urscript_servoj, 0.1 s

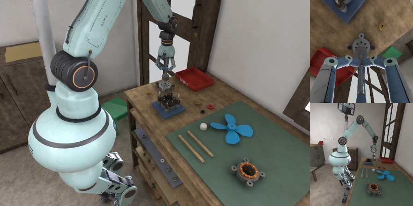R joints -16 28 103 -4 41 -86, 463 135 127, 0 0 -100, -24 97 -1, 4, tips 0 -11 132, 9 5 132, -8 4 132. Torso joints 282. Base. Camera -101 -642 666, 42 65 -63, 85 -53 1
servoj([-0.2783, 0.4895, 1.8033, -0.0617, 0.7220, -1.4930])
rq_move(247)
set_thumb([0.000, -0.011, 0.132])
set_index([0.009, 0.005, 0.132])
set_middle([-0.008, 0.004, 0.132])
set_torso([0.282])
set_base([0.000, 0.000, 0.0000])

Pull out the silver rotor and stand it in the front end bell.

servoj([-0.2765, 0.4904, 1.8016, -0.0559, 0.7251, -1.4991])
rq_move(255)
set_thumb([0.000, -0.001, 0.124])
set_index([-0.006, -0.003, 0.120])
set_middle([0.007, -0.004, 0.120])
